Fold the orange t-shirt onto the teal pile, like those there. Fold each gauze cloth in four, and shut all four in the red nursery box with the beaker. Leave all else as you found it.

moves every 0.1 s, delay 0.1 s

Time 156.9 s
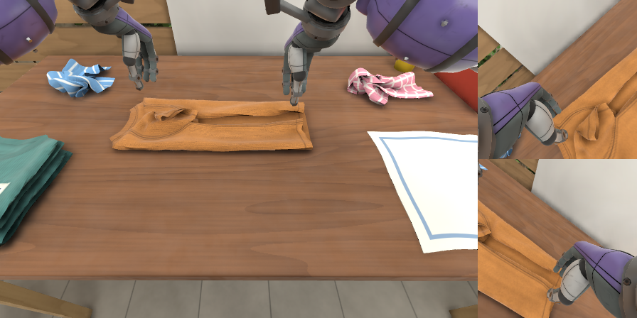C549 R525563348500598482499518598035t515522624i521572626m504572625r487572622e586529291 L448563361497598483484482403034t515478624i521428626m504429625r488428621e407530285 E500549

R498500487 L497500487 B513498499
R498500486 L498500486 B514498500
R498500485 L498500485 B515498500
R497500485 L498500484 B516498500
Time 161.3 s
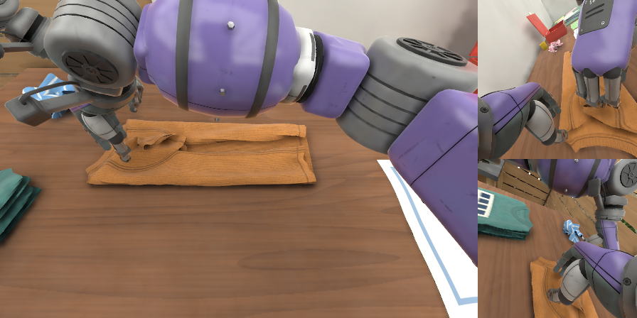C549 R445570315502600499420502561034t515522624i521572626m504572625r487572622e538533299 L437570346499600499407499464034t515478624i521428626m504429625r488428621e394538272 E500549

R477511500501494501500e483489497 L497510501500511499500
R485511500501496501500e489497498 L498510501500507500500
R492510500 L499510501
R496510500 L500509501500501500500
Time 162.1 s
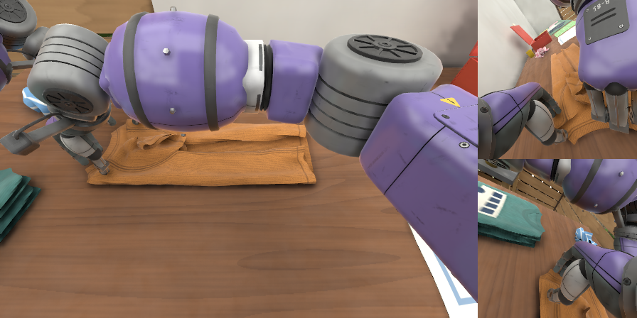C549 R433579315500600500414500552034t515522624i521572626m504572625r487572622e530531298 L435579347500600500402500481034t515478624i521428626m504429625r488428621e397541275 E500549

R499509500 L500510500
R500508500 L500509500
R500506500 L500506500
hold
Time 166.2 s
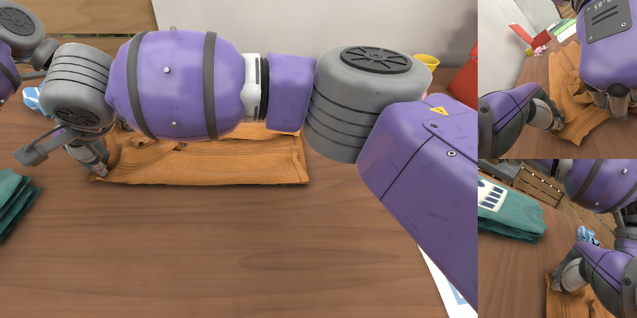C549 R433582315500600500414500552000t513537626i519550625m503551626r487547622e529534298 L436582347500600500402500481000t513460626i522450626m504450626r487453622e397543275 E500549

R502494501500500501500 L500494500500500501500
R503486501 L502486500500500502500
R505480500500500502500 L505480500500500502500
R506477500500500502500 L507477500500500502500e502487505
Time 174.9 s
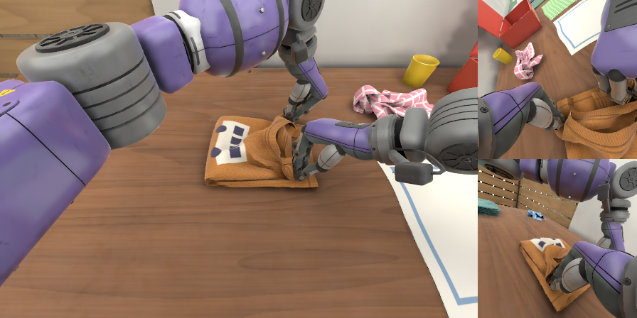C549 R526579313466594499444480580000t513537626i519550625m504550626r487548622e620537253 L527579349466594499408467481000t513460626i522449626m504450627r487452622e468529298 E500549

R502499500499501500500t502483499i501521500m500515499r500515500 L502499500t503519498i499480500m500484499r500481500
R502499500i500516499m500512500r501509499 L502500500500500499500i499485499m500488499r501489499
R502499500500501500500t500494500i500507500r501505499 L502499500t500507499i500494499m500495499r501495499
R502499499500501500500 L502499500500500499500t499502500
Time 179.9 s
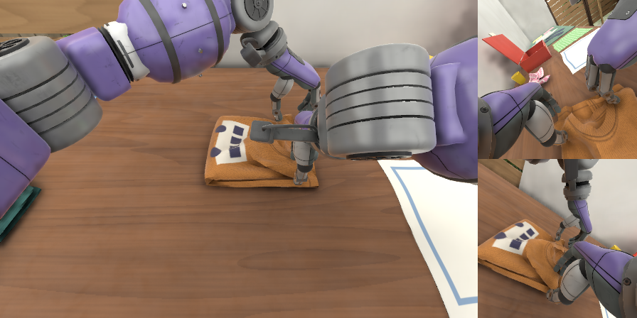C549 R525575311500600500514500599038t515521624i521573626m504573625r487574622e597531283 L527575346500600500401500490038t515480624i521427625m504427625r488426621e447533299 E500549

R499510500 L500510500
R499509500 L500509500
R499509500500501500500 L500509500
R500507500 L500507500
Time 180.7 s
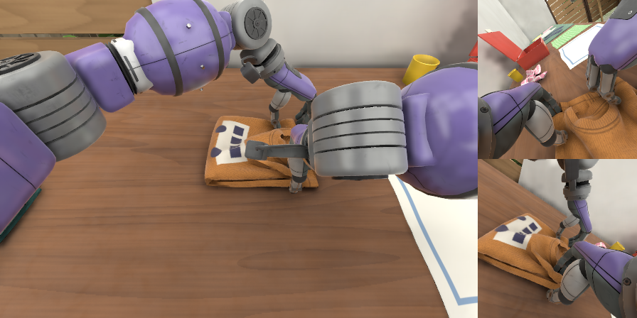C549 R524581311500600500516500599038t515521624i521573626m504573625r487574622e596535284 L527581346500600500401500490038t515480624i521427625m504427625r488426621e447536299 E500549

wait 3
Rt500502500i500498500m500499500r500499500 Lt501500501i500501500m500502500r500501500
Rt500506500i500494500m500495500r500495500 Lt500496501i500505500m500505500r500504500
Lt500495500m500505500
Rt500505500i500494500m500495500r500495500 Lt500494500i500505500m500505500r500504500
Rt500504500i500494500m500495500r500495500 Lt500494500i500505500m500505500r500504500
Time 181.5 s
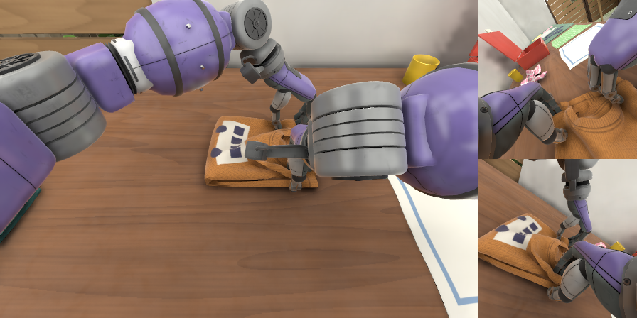C549 R524581311500600500516500599028t515526624i521568626m504569625r487569622e596535284 L527581346500600500401500490030t515476625i521431625m504431625r488429621e447536299 E500549

Rt500504500i500494500m500495500r500495500 Lt500495500i500505500m500505500r500504500
Rt499504500i500493500m500495500r500495500 Lt500495500i500505500m500506500r500504500
Rt499504500i500493500m500495500r500495500 Lt500494500i500505500m500506500r500504500
Rt500504500i500493500m500495500r500495500 Li500505500m500506500r500504500
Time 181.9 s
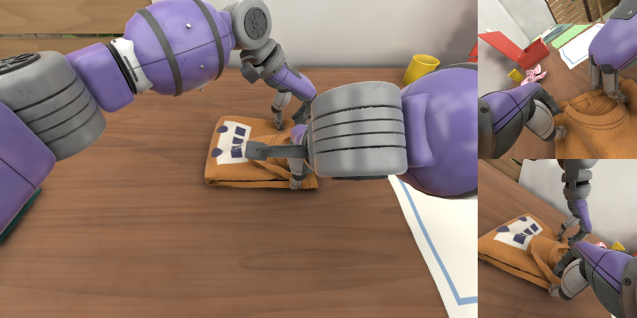C549 R524581311500600500516500599019t515530624i521563626m504564625r487564622e596535284 L527581346500600500401500490020t515472625i521436625m504436626r488433621e447536299 E500549

Rt500505500i500492499m500494500r500495500 Lt500494500i500505500m500506500r500504500
Rt500505500i500492499m500494500r500495500 Lt500494500i500505500m500506500r500504500
Rt500505500i500492499m500494500r500495500 Lt500493500i500505500m500506500r500504500
Rt500505500m500494500r500495500 Lt500493499i500506500m500506499r500504500
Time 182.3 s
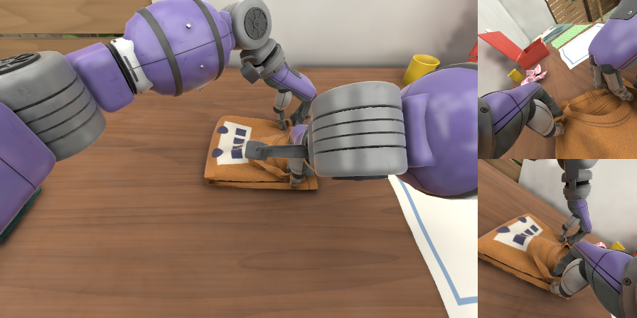C549 R524581311500600500516500599005t515535625i522554626m504556626r487557622e596535284 L527581346500600500401500490006t515465625i521443626m504444626r488439621e447536299 E500549

Rt500506499i499493498m500494499r500495500 Lt500493499i500506500m500506499r500504500
Rt500507499m500494499r500495500 Lt500492499i500506499m500506499r500504500
Rt500504499i499496499m500498499r500494500 Li500508498r500504500
Rt501511497i499493498m501497498r500495500 Lt500492498i500506498m501502499r500508500
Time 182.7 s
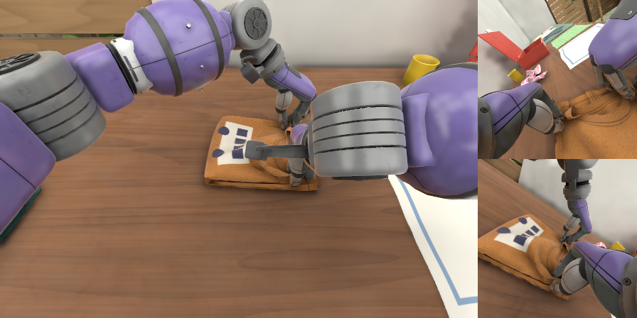C549 R524580311500600500516500599001t515535626i521552626m503552626r487551622e596535284 L527581346500600500401500490000t515462626i521446626m503449626r488444621e447536299 E500549

Rt501516494i499490496m501495497 Lt501486495i499509497m501504498r500509500
Rt502519493i499488495m501494497 Lt501480493i498512496m501506497
hold
hold
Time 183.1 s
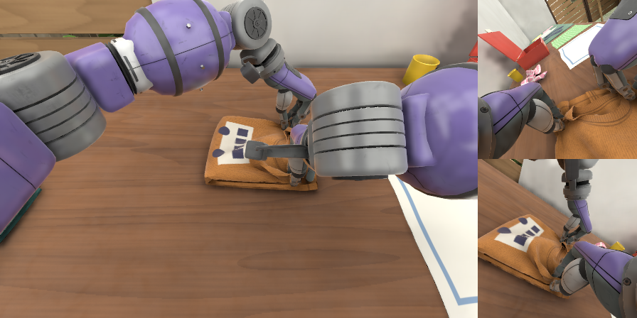C549 R524580311500600500516500599001t515536625i521552626m504552626r487547622e596535284 L527581346500600500401500490000t515462626i521447626m504449626r488453622e447536299 E500549

hold
Lt502480493
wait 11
R500498500 L500499500
R501497499 L501497500
R502495499 L501494501
R503494499 L502493501
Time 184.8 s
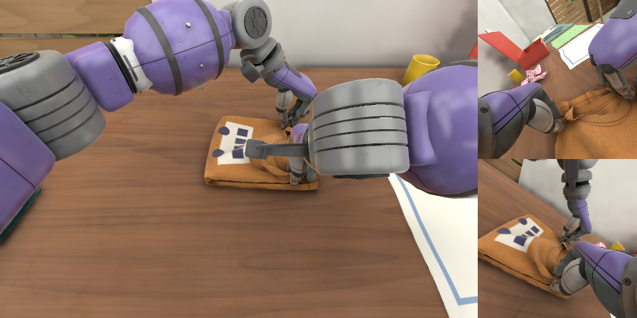C549 R525580311500600500516500599001t515536625i522552626m504552626r487547622e596535284 L527580346500600500401500490000t515462626i521448626m504449626r488453621e447536299 E500549

R503494499 L503494501
R503497499 L503497500m500506497
R504498499 L504498500
R505499499 L504499501
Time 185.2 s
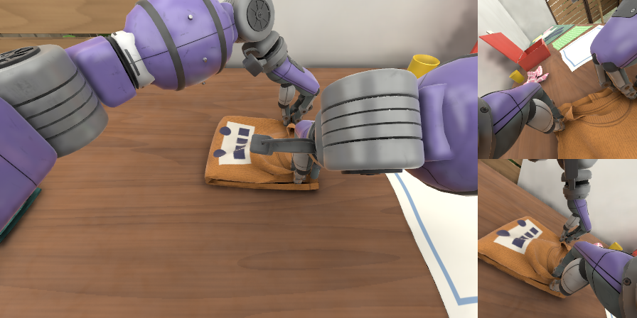C549 R526578310500600500516500599001t515536625i522552626m504552626r487547622e598533283 L528578346500600500401500490000t515462626i521448626m504449626r488453621e449534299 E500549

R506500498 L505499501
R507500498 L505500501
R508500498 L505500501
R508500499 L506500501
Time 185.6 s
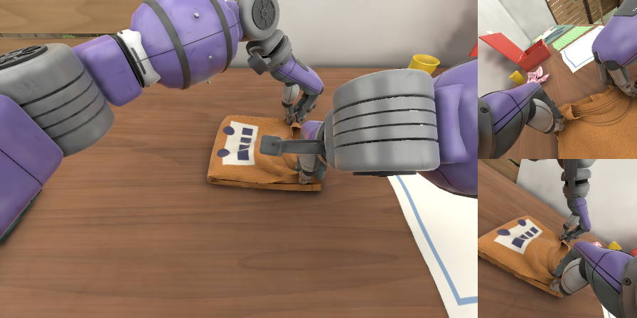C549 R528578310500600500516500599001t515536625i522552626m504552626r487547622e600533281 L530578347500600499401500490000t515462626i521448626m503450626r488453621e451534299 E500549

R507500499 L505500501
R505500499 L503500501
hold
R501500500 L501500500
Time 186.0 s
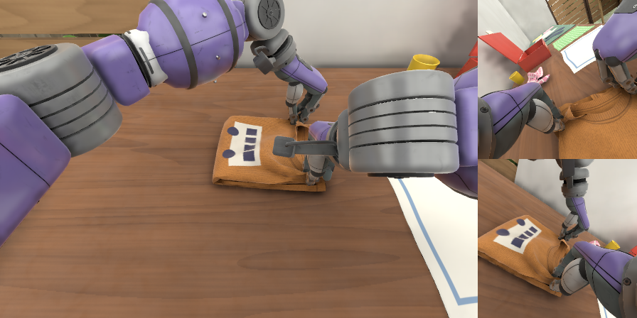C549 R531577309500600500516500599001t515536625i522552626m504552626r487547622e603533279 L532578347500600499401500489000t515462626i521448626m503450626r488453621e453534299 E500549

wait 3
R500501499t501518494i499489496 L501501500r500499500
R500501498t501508497i499498499m500502499r499508501 L502501500t501491496i500502499m500497499r499491502
R500502497t500490500i500516501m500517501r499520502 L503502500t500510499i501484501m500483500r499479502
R500501497t500477499i500527499m500522500r499528501 L503502500t500524499i500473500m500471501r499472501
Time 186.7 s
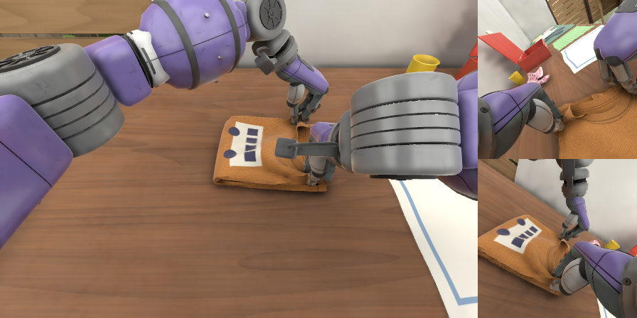C549 R531578309500600500516500599001t515536625i522552626m504553626r487548622e603533278 L532578347500600499401500490000t515462626i521448626m503449626r488451622e454534299 E500549

R500501497t500474500i499527499m500525500r500527500 L503501500t500528500i500473499m501477500r500478499
R500501498t500483500m500516499r501516498 L503501500t500519499m501484499r501489498
R499501498i499507499r501508498 Lr501491499
Ri500501500 L502501500t500502500
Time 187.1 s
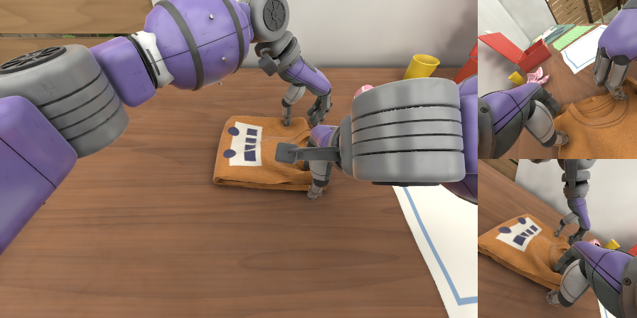C549 R531578308500600500516500599051t515514625i521580626m504579626r487579623e603534278 L534578347500600500401500490050t515486625i521420626m504422626r487424622e455534299 E500549

R500500499 L502500500
R500500499 L502500500
L502500500
R500499499 L502499500
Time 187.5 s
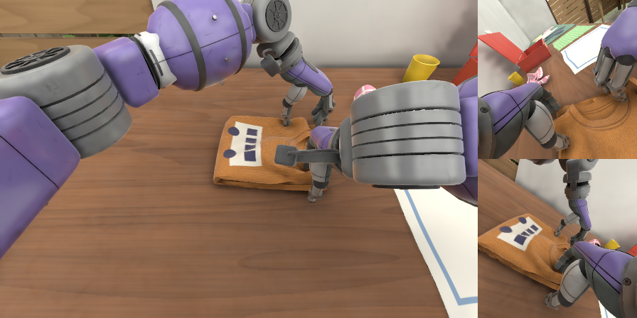C549 R531578307500600500516500599054t515512625i521581626m504582625r487582621e603534278 L534579347500600499401500490054t515488625i521418625m504419625r488418622e456535299 E500549

hold
R500498500501500500500 L501498500
R499497500 L501498500
R499497500502500500500 L502497500
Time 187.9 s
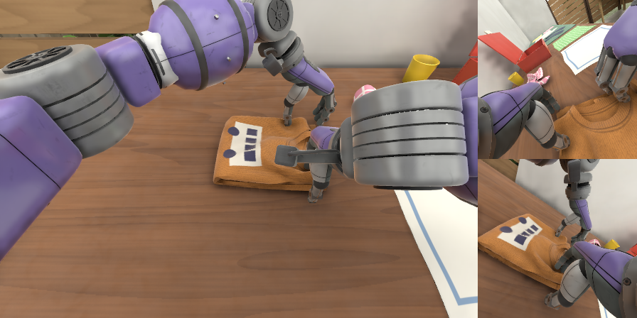C549 R531578307500600501516499599054t515512625i521581626m504582625r487582621e603533278 L535578347500600500401500490054t515488625i521418625m504419625r488418622e456534299 E500549

R499497501 L501497500
R499497502501500499500 L501497500
R499498501501500499500 L500497500
L501497500
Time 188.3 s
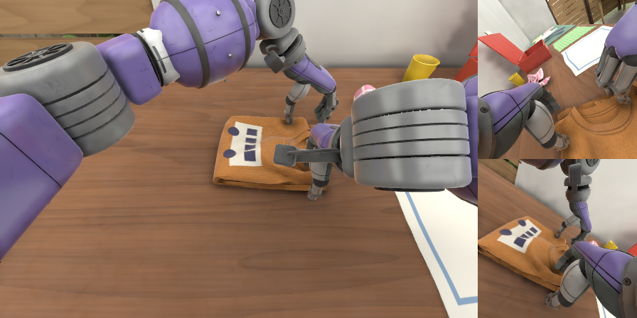C549 R531576308501600503516497599054t515512625i521581626m504582625r487582621e602533279 L535577347500600500401500490054t515488625i521418625m504419625r488418622e457534299 E500549

hold
L500499500
hold
hold
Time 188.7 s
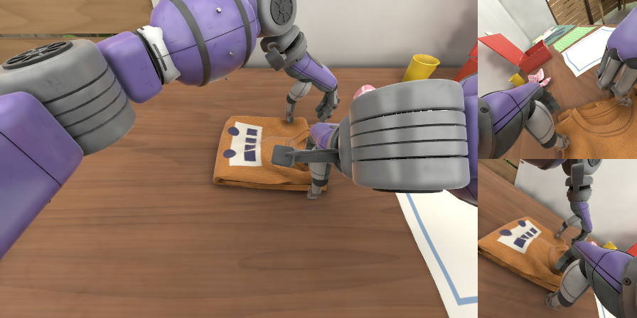C549 R531576308501600503516497599054t515512625i521581626m504582625r487582621e602533279 L536576347500600500401500490054t515488625i521418625m504419625r488418622e457533299 E500549

R499500502501503500500t500502500i500498500m500498500r500498500 L499500499500501501500t500498500i500502500m500502500r500502500
R498501504502507500500t500505500m500499500e491497508 L498501497500502502500t500494500
R497502506503511500500t500502500m500498500e487494512 L497503496500503503500t500498500
R497503506503513499500t500505500i500497500m500498500e483492515 L496504495500504503500t500495500i500503500m500502500
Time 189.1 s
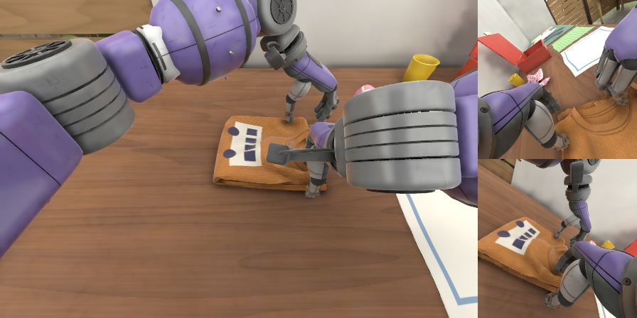C549 R530577308501600504520495598051t515514625i521580626m504581625r487580621e600533281 L535576347499600500400498491051t515486625i521420625m504420625r488419622e457533299 E500549

R497504504503510499500t500499500i501500500m500499500e484493513 L497505496500503503500t500501500i500501500m499500500
R498505503502506499500e491494508 L498505498m499500500
R500506502502503499500i500501500e495496504 L499506499i500499500m500499500
R500508501e497497502 L499508499
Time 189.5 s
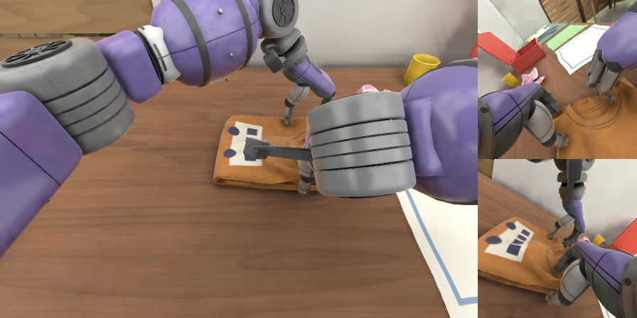C549 R529578310503600508533491594047t515516625i521578626m504579625r487580621e595530285 L534578345495600500400495495047t515484625i521422625m504421625r488420622e457533299 E500549

R500510500501501500500e496497502 L499510500
R500510500501501500500e497497502 L500510500
R500509500e497497502 L500509500
R500506500e497496501 L500506500
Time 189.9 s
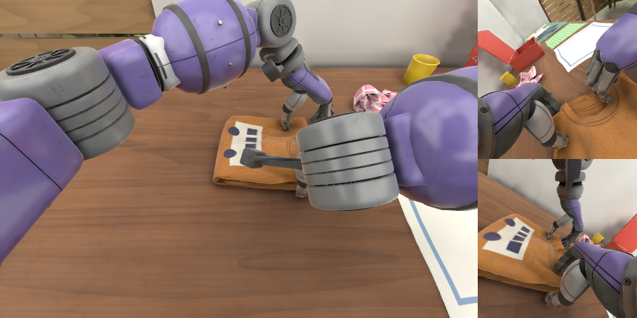C549 R529582311504599510536489593050t515514625i521579626m504579625r487580621e593528286 L533582345495600500400495495049t515485625i521421625m504420625r488420622e456535299 E500549

hold
hold
Rt500499500
hold
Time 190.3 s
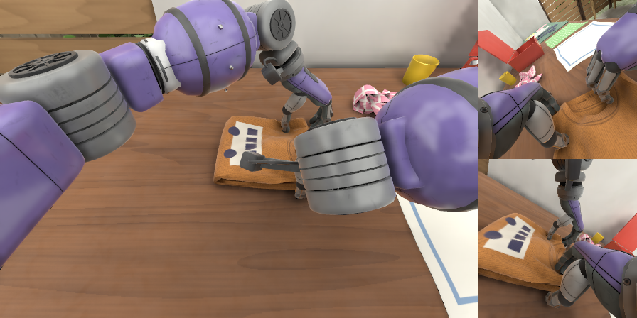C549 R529583311503599510536489593049t515515624i521579626m504579625r487580621e593527287 L534582345495600500400495495050t515486625i521421625m504421625r488420622e457536299 E500549

hold
Rt500505500i500495500m500495500r500495500 L498504500t500495500i500505500m500505500r500505500
R501504501e500496500 L497504500
R501504502i500495500m500495500r500495500e498492501 L497504500i500505500m500505500r500505500
Rt500505500i500494500m500495500r500495500e499493501 L497504500t501495500i500505500m500505500r500506500
R502504502t500505500i500494500m500495500r500495500 L497504501t501495500i500505500m500505500r500506500
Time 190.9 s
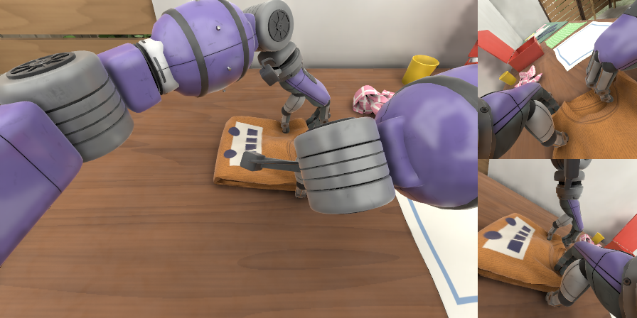C549 R529583311503599510536489593044t515516625i521576626m504575625r487575621e593525287 L533582345495600500400495495042t514482625i521425625m504426625r488425622e456536299 E500549

Ri500494500m500495500r500495500 L496504501t501495500i500505500m500505500r500506500
R501504502t500506500i500493500m500495500r500495500 L496504500t501495500i500506500m500505500r500506500
R501504502i500493500m500495500r500495500 L496504500t500495500i500506500m500505500r500506500
Rt500506500i500493500m500494500r500495500 L497504501t500495500i500506500m500505500r500506500
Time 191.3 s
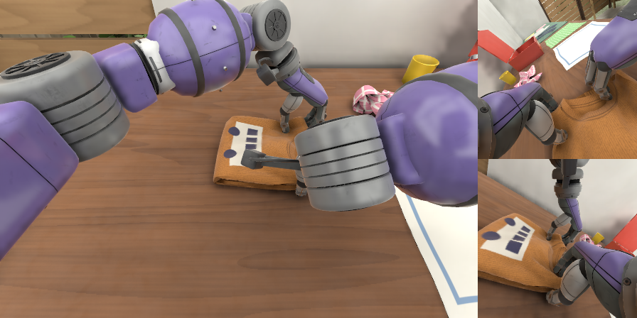C549 R529583312503599510536489593036t514518625i521570626m504569626r487568621e593524287 L532582345495600500400495495031t515478625i521431626m504432625r488433622e455536299 E500549

R502504501t501507499i500492499m500494499r500495500 L497504501t500495500i500506500m500505500r500506500
R502504501t501507499i500491499m500494499r500495500 L497504500t500494500i500506500m500505500r500506500
R501504501t500507500i500491499m500494500r500495500 L496505500t500494500i500507500m500505500r500506500
R501504501i500498499r500495500 L496505500t500494499i500507499m500505500r500506500
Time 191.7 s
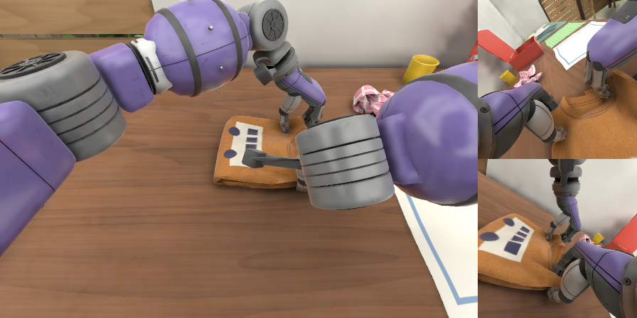C549 R530583313503599511536489593025t515524624i521565626m504563625r487563622e593524287 L531582345495600500400495495022t515474625i521436626m504437625r488439622e454536299 E500549

Rt500504500m500495500r500495500 L496505500t500493499i500508499m500505500r500506500
R501504501t500506500m500494500r500495500 L496505501t500493499i500508499m500505500r500506499
Rt500507500r500495500 L497504501m500505500r500506499
R501504501i500501500m500499499r500495500 L496504501t501500500i500508499m500505500r500506500
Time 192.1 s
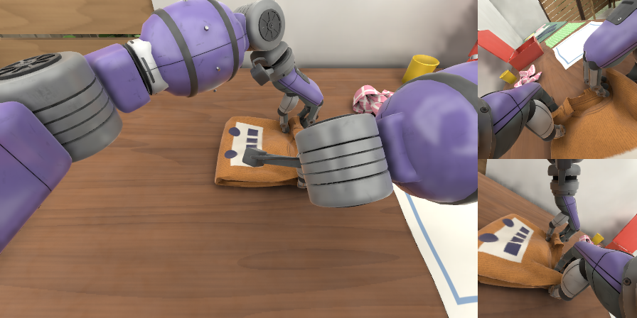C549 R530583313504599511536488593016t515530625i521563625m504559626r487556622e593524287 L529582345495600500400495495011t515469625i521442626m504443626r488448622e452536299 E500549

Rt500507499r500495500 L496505500i500502499m500506500
Rt500507499r500495500 Lm500506500r500503500
Rt501507499r500495500 Lm500507499
R501503500t501506500m500501501 L498504501t501495499i499505499m500502498
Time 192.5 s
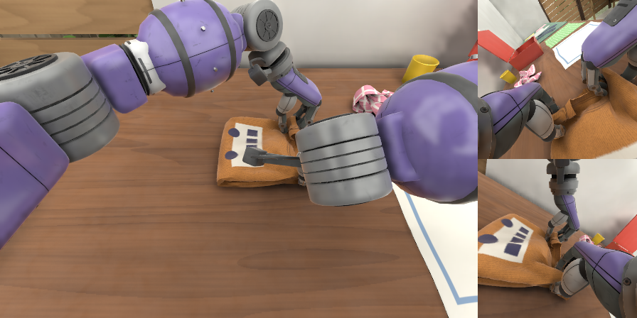C549 R530583313504599511536489593011t514535625i521564625m504559625r487551622e593524286 L529582345495600500400495495009t515470624i521443626m504448627r488453622e451536299 E500549

Rt501507500i500501501 Lt501487497i499510497m500503497
Rt501507499 Lt502480494i499514496m501505497
Rt500508499r500500499 Lt502478493i499514495m501506497
Rt501512496i500496499m500497499r501507499 Lm501507497
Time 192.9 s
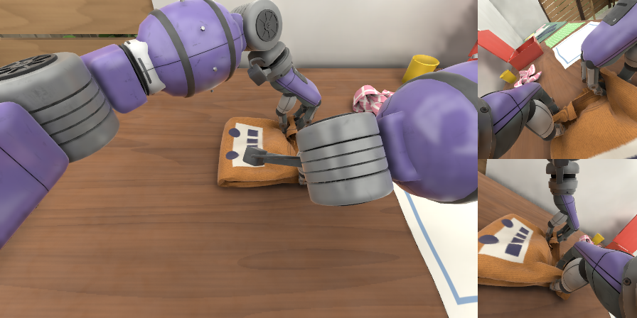C549 R530583313504599511536489593010t515537626i521565626m504560625r487549622e593524286 L528582345495600500400495495005t515467624i521446626m504449626r488453622e451536299 E500549

Rt502519493i499491497m500495498 Li499514495
Rt503524490i499488496m500493497 Lt503479493m500508497
Rt503521491 Li499514494
Lt503478492i498514494
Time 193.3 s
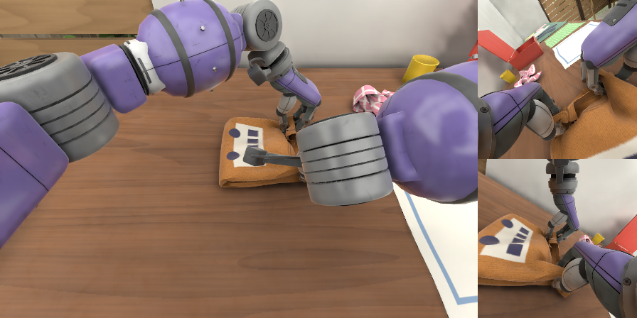C549 R530583313504599511536489593003t514542624i521563625m504559625r488556621e593524286 L528582345495600500400495495004t515467624i522447626m504449626r488453622e451536299 E500549

R500501500 L499503501t502477492i498514494m501508496
R500499500 L499500501
R500495500498500500500 L499496501e499493501
R500490500498500501500 L498492501500500499500
R499487501498500501500 L498489501
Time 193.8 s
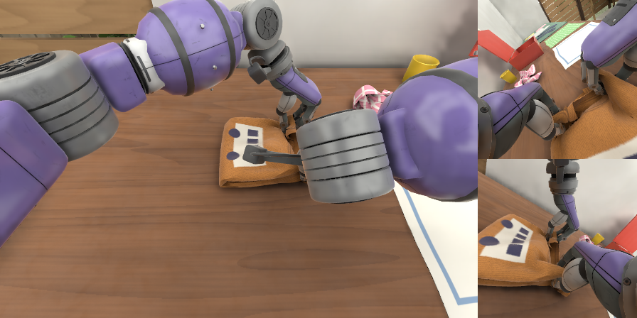C549 R530582313504599510536489593003t514543624i521562625m504559625r488556621e594524286 L528582345495600500400495495004t514467624i521447626m504449626r488453622e451535299 E500549

R499487500498500501500 L498487500t503477492
R498487500498500501500 L499486500500500499500
R498487500 L498487500
R498487501499500500500 L498488500500500499500
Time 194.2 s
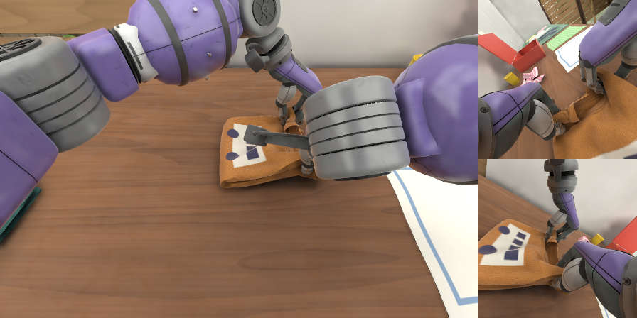C549 R530577313502600507536492593003t514543624i521562625m504560625r488556622e594521285 L528577345496600500400496495004t514467625i521447626m504449626r488453622e450532299 E500549

R498487501498500500500 L497488500
R497487500 L497487500500500499500
R497487500499500501500 L496487500
R497488500499500501500e499489499 L496488500500500498500
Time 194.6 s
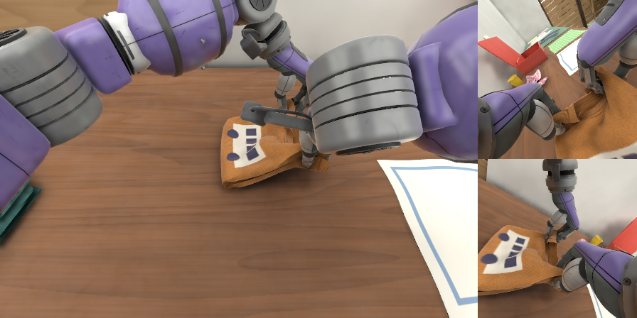C549 R529571313502600505536495593003t514543624i521562625m504559625r488556622e594518285 L526571345497600500400497495004t514467625i521447626m504449626r488453622e448530299 E500549

R496488500e499489500 L495488500
R496490500499500500500 L496490500
R497493500499500500500 L497492500500500499500
R499496500
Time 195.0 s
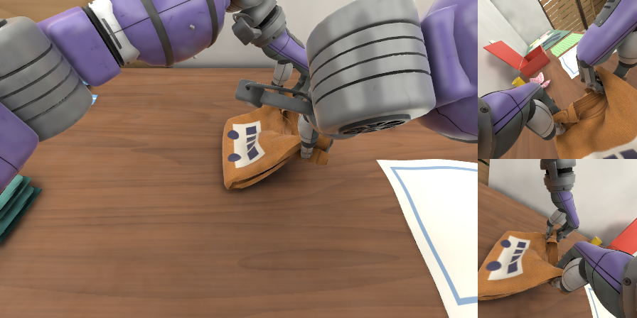C549 R527566313501600504536496593003t514543624i521562625m504559625r488556622e593514285 L525566345499600500400499495004t514467625i521447626m504449626r488453622e446529299 E500549

hold
L500500500
hold
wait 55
R499497501 L498497500
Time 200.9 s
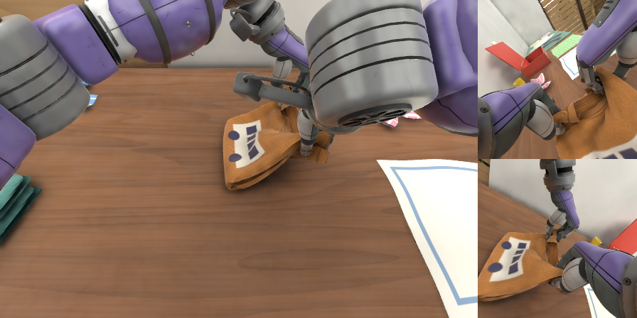C549 R527565313501600503536497593003t514543624i521562625m504559625r488556622e592513285 L524565345500600500400500495004t514467625i521447626m504449626r488453622e446529299 E500549

R497492501500499500500 L495492501
R494487500500498500500 L492486501500499499500
R492483500500497500500 L490483501500497498500
R492481501500497500500 L488482501500497498500
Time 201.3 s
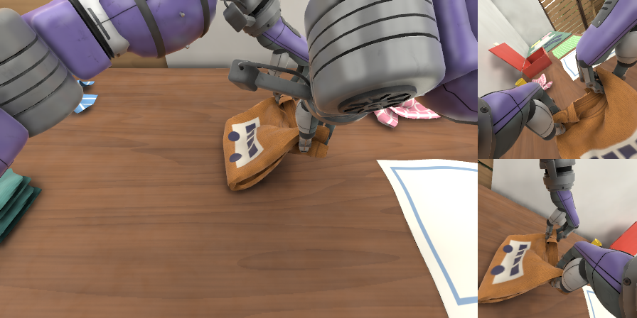C549 R525562313501600503534497594003t514543624i521562625m504559625r488556622e592512285 L522562345501600500400501494004t514467625i521447626m504449626r488453622e444527299 E500549

R492481502500497500500 L488482501500497498500
R492483502500496500500 L488483501500496498500
R492483502500496500500 L488482501500496498500e486490497
R491483502500496500500 L487482502500496498500
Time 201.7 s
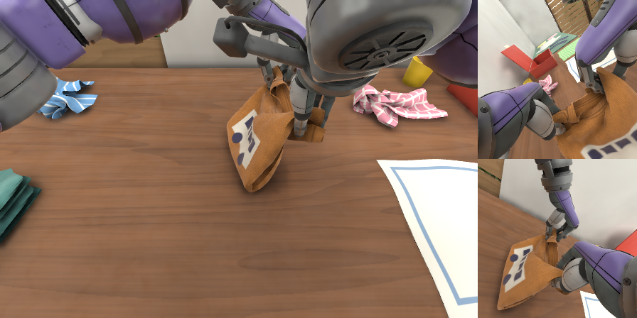C549 R522555314501600503530496595003t514543624i521562625m504559625r488556622e590508286 L518555345503600500401504489004t514467625i521447626m504449626r488453622e439525298 E500549

R491483502500496500500 L487483502500495498500
R492483502500495500500 L486484501500495498500
R492484503500495501500 L486484501500495498500
R492485503500495501500 L486485501500495498500
